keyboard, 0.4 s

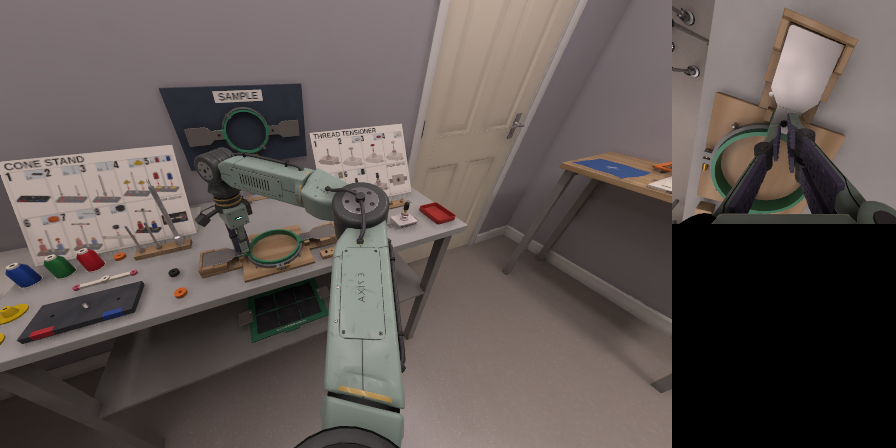R -274 443 501, 0 100 0, -66 0 75, 8. Base. Camera 481, 0 59 81, 100 0 0

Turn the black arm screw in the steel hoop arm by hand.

> d1 s2 e12 x3
